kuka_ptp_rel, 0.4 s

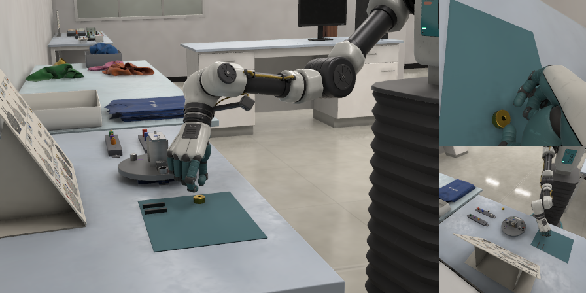R joints 51 -12 52 17 -73 -44, 655 -34 28, 0 0 -100, 64 77 0, 15, tips 17 26 107, 17 68 108, 6 43 75, -10 40 66, -21 39 59. Torso joints 327. Base. Camera 1051 1013 407, -38 -89 -25, -92 40 -2

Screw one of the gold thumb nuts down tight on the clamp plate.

PTP_REL {A1 -0.01, A2 0.12, A3 -2.47, A4 0.34, A5 2.34, A6 -0.84}
GRIP(14.6)
